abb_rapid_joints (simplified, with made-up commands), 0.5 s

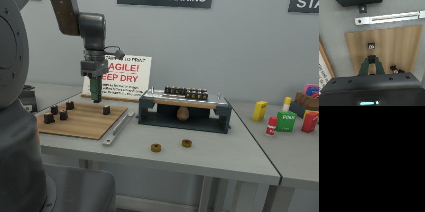R joints -15 46 90 0 45 107, 550 65 63, 0 0 -100, -100 4 0, 18. Torso joints 468. Base. Camera -85 -207 251, 95 8 -31, 10 -99 6
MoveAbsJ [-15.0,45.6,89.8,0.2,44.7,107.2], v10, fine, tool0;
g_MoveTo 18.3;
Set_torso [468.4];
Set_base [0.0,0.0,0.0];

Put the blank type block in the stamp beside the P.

MoveAbsJ [-4.8,37.2,88.8,0.1,54.4,97.0], v300, fine, tool0;
g_MoveTo 12.2;
